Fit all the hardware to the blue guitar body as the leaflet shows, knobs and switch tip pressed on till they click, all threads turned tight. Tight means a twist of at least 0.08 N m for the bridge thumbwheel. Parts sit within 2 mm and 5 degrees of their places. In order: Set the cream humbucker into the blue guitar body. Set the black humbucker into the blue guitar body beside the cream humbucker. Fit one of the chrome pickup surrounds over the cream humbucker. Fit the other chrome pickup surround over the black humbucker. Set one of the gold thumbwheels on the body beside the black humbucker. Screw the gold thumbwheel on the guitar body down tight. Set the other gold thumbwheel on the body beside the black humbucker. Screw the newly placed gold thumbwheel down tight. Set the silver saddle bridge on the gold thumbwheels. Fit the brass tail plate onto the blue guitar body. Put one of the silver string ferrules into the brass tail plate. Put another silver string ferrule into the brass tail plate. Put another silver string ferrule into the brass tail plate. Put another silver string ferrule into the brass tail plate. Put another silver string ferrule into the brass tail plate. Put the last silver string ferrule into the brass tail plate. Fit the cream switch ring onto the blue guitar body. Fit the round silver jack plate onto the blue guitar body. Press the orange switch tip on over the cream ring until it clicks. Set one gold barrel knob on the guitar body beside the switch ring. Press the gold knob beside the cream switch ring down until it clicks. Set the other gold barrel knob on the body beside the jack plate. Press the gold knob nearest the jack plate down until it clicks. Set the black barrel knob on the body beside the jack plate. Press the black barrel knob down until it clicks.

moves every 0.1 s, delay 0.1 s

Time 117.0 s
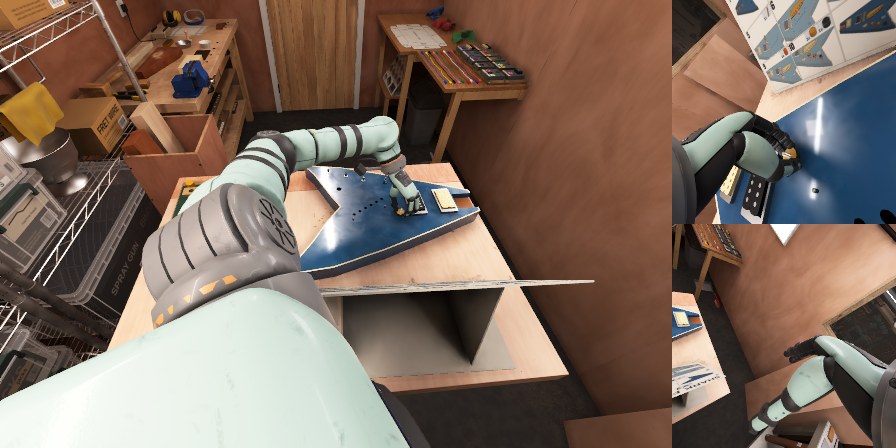C549 R569508281500600500587500550081t513490603i518589604m503590605e570479198 L540638381500600500439501579013t514473604i520448605m504447605e474578356 E560549

L501497498500551500500
L501497498501551501500t497483494
L501497497501551501500
L501497497501551501500
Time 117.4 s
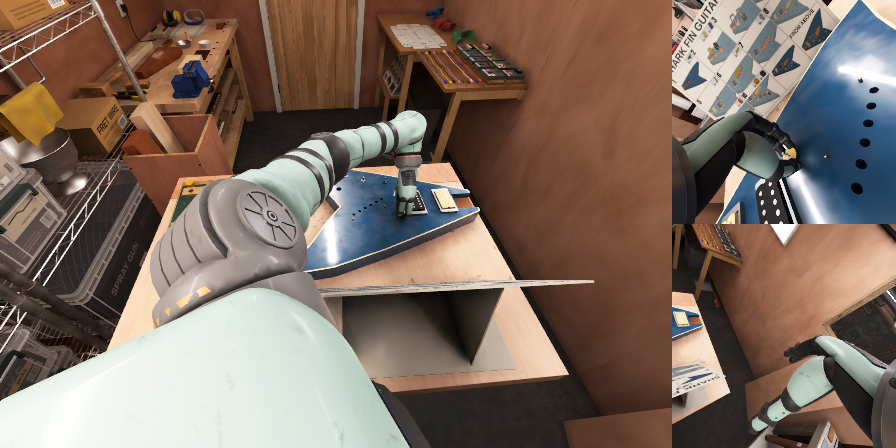C549 R569508281500600500587500550081t513490603i518589604m503590605e569479197 L540638381501600499511501599013t513474604i520449605m504447605e498577353 E560549

L501497497501551500500
L501497497500538501500
L501497497500518501500
hold
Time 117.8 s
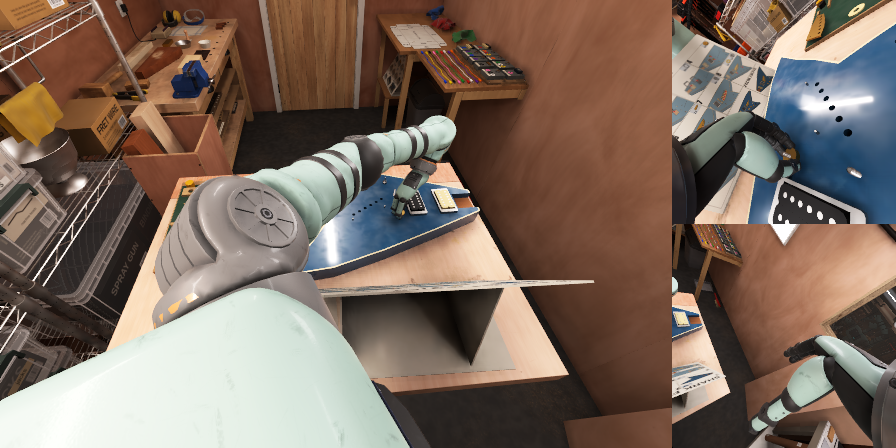C549 R569508281500600500587500550081t513490603i518589604m503590605e569479197 L540638381500600499560501580013t513474604i520449605m504447605e507576349 E560549

hold
L500495497501498500500t498487496i499506498m500506497
L501494496501493501500t499496499i500502499m500502499
L501494496500475501500t500501500i500499500m500499500
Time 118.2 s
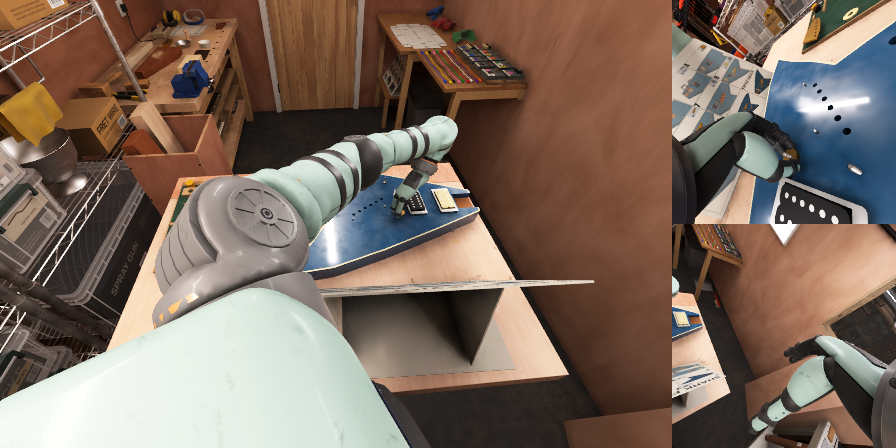C549 R569508281500600500587500550081t513490603i518589604m503590605e569479197 L540638381500600499557501582015t513474604i520448605m504447605e506576349 E560549

L500495497500456500500t500501500i500499500m500499500
L499496497501447500500t500502500i499498500m500498500
L499497498500445500500t500502500i499498500m500497500e450503513
L498498499500445500500
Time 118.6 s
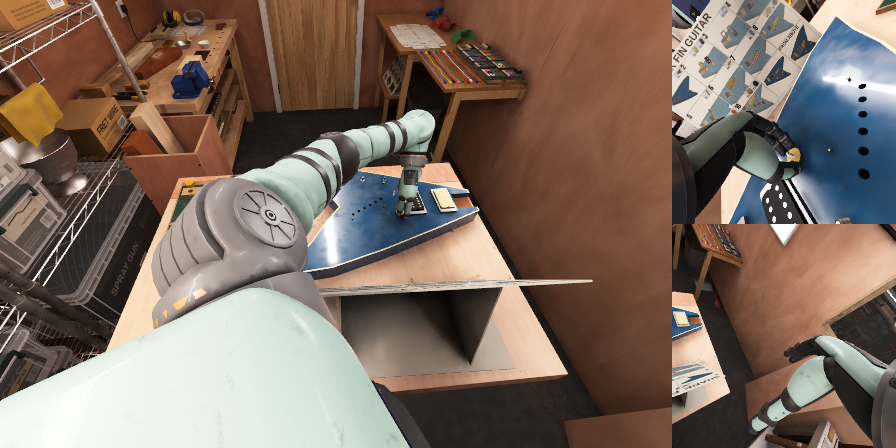C549 R569509281500600500587500550081t513490603i518589604m503590605e569479198 L540637381500600500487500599020t512477605i520446605m504445605e490577355 E560549

L498499499500446500500
L499498499500446500500
L499498499500445500500
L499498498500445499500i501499500
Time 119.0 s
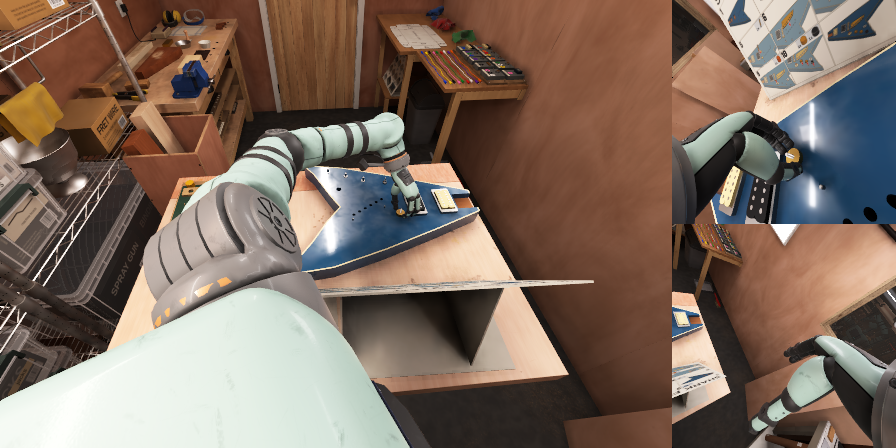C549 R569509281500600500587500550081t513490603i518589604m503590605e570479197 L540637381498600500419499558021t513478605i519444605m504443605e466576356 E560549

L499498498500446499500m501500500
L499499498500451499500t500501500
L500499498500457500500
L500499497500460500500
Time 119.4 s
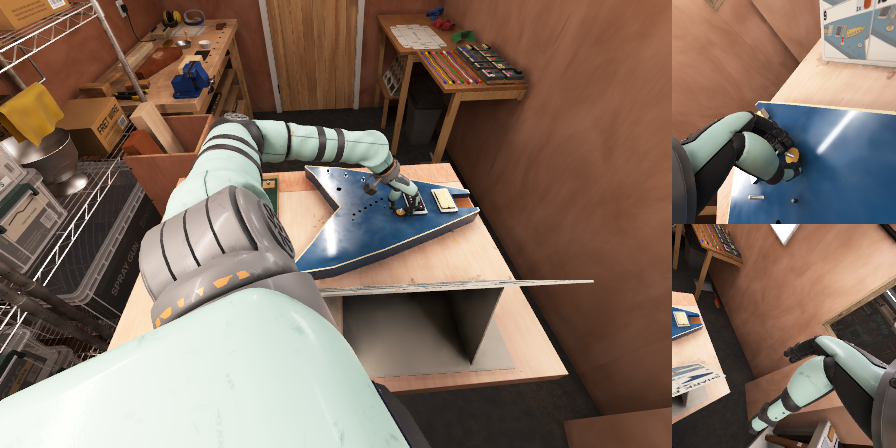C549 R569509281500600500587500550081t513490603i518589604m503590605e570479198 L540637381499600499401499488022t513478604i520444605m505443605e454567356 E560549

L501499497500459499500e493509496
L500498498500457499500e493529491
L499497500501452500500
L499497500501447501500
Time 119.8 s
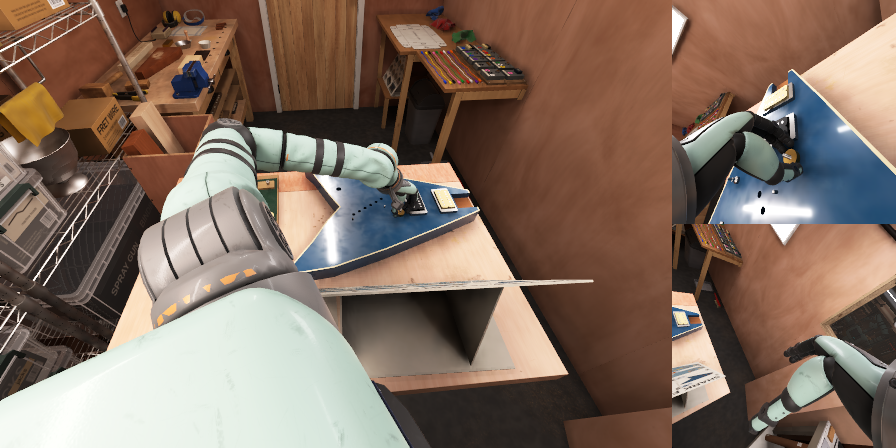C549 R569509281500600500587500550081t513490603i518589604m503590605e569479198 L540637380500600498429499430023t512478604i520444605m505443605e452575354 E560549

L500498500501445501500
L500498500501444501500
L500498499501445501500
L500498498501446502500
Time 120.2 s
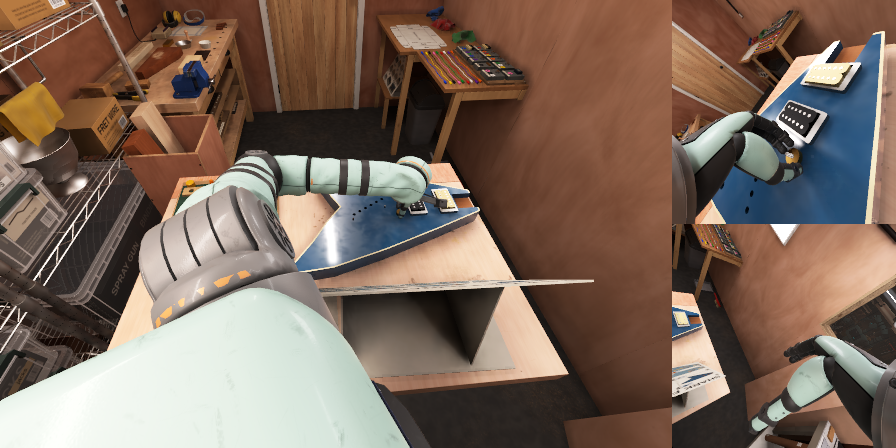C549 R569509281500600500587500550081t513490603i518589604m503590605e569479198 L540637381502600498504498400023t512478604i520444605m505443605e466588351 E560549

L500500498501458502500
L500502498501473502500
L498501498500486501500
hold
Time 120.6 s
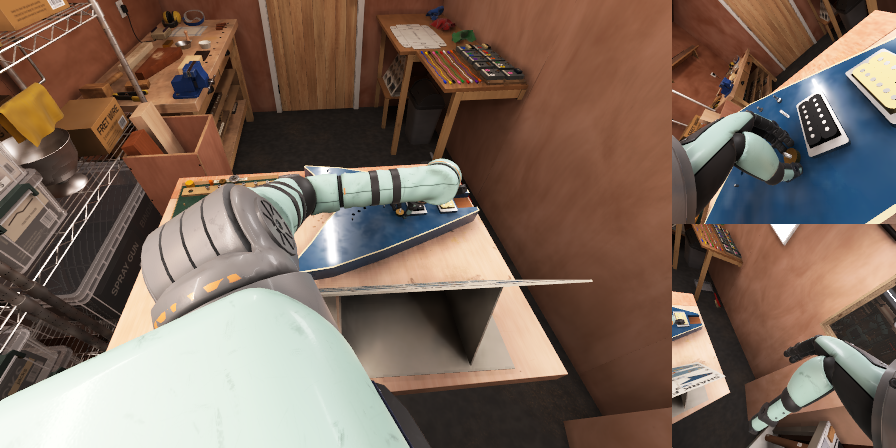C549 R569509281500600500587500550081t513490603i518589604m503590605e569479198 L540638381501600499548499412023t512478604i520443605m505443605e477595347 E560549

hold
hold
L501499498500501501500t500498500i500502500m500502500
L501499498500503501500t500495500i500505500m500505500
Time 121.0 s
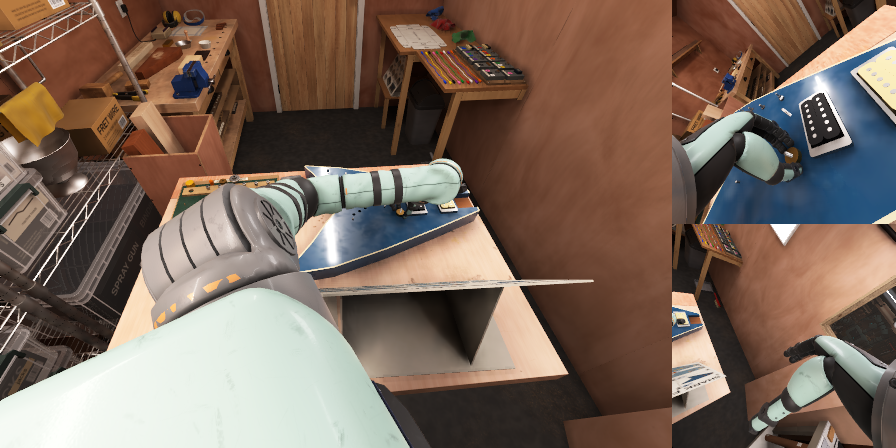C549 R569509281500600500587500550081t513490603i518589604m503590605e569479198 L540638381500600499548499412022t512478604i520444605m505444605e478595347 E560549

L500499499500504500500t500495500i500505500m500505500
L499498499500507499500t500495500i500506500m500501500
L499498498500523500500t500497499i499502499m500503499
L499499498500540500500t501490497i499504498m500506497
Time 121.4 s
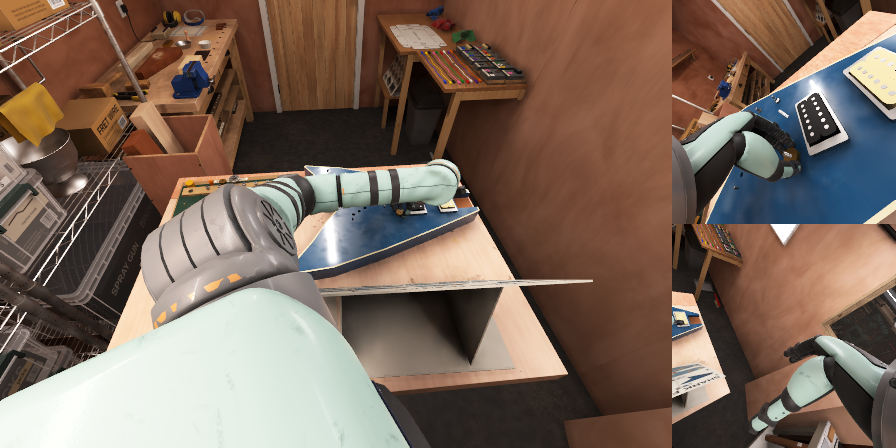C549 R569509281500600500587500550081t513490603i518589604m503590605e569479198 L540638381500600499531499405016t513475605i521448606m505446606e473593348 E560549

L499499498500549499500t501484494i498507497m499509496e459472512
L499498498500551499500t501482493i498509497m499510496
L499498499500552499500
L500498499500551499500
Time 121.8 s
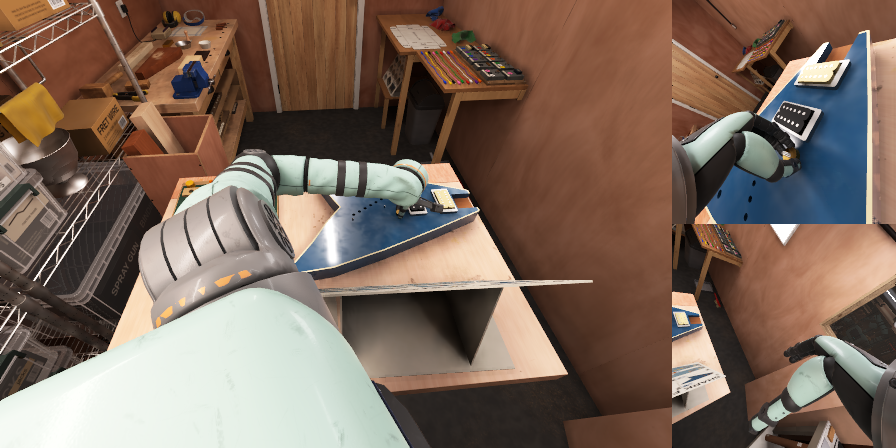C549 R569509281500600500587500550081t513490603i518589604m503590605e570479198 L540638381499600500457499410013t514473604i520448605m505447605e457581353 E560549

L500498498499551499500
L499498498499551500500t499483494
L499498499499547499500
L499498500499544499500
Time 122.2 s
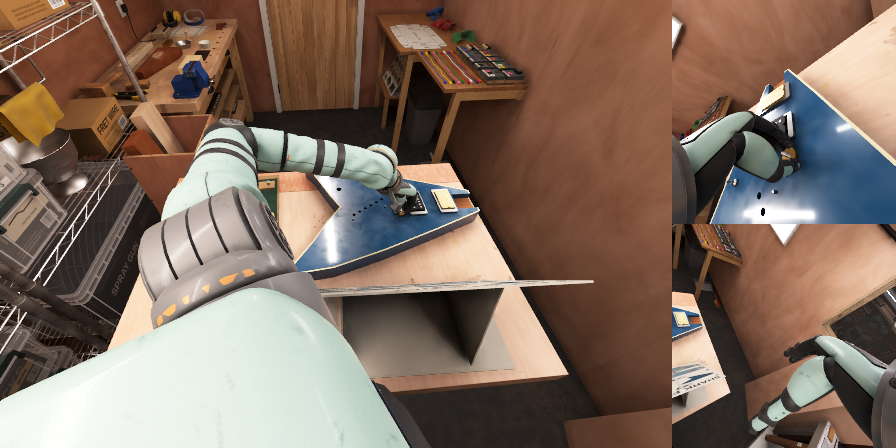C549 R569509281500600500587500550081t513490603i518589604m503590605e570479198 L540638380499600499407499463013t513473604i519448605m504447605e452569355 E560549

L500498500500544499500
L500498499500548499500
L501498498499551499500
L501498498499552499500t498484495i499510497
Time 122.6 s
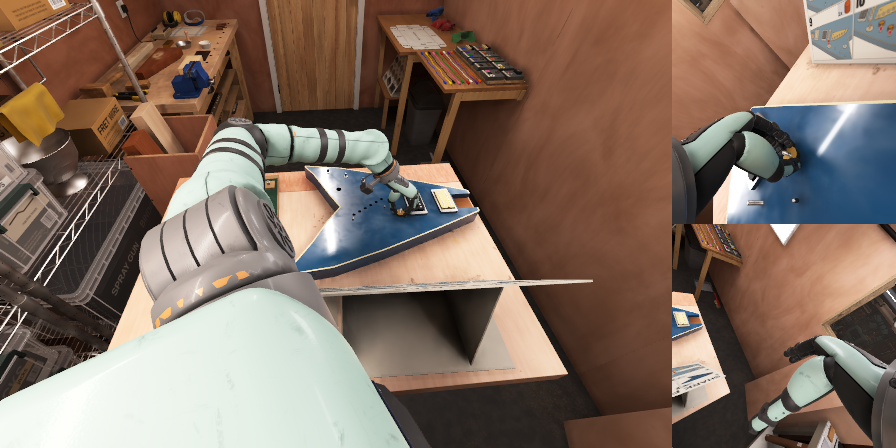C549 R569509281500600500587500550081t513490603i518589604m503590605e570479198 L540638381500600500406500533013t514473604i520448605m504447605e459574356 E560549

L501497498500551500500
L501497498500551500500
L501497498500551500500t498483493i499508497
L501497498500551500500
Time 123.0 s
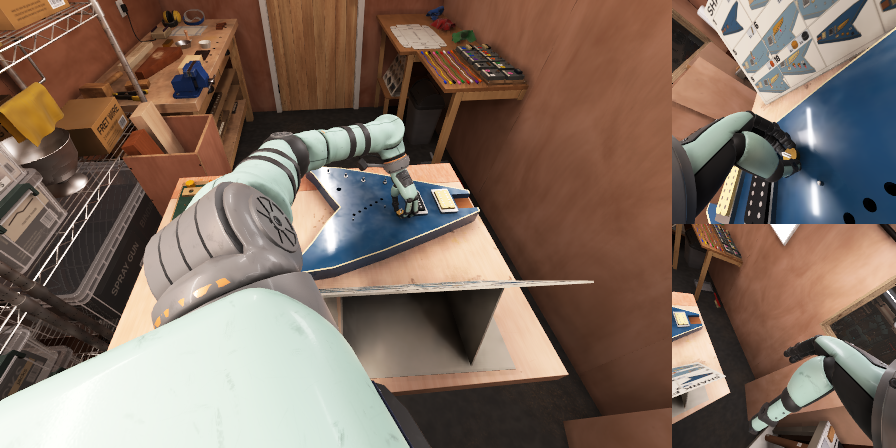C549 R569509281500600500587500550081t513490603i518589604m503590605e570479198 L540638381501600499455501589013t513474604i521449605m504448605e480578355 E560549

L501497498501551501500
L501497497501551501500
L501497497501551501500
L501497497501551501500
